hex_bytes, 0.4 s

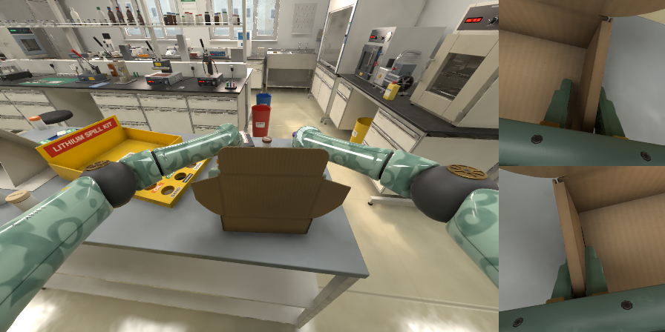R 161 427 310, -2 85 -52, -100 0 4, 9. L -65 424 318, -2 86 -52, -100 1 5, 26. Base. Head 6 39. Camera 1303, 0 63 78, 100 0 0

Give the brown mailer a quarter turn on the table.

805802803800800800F178478046528066B6807C30800800800800800
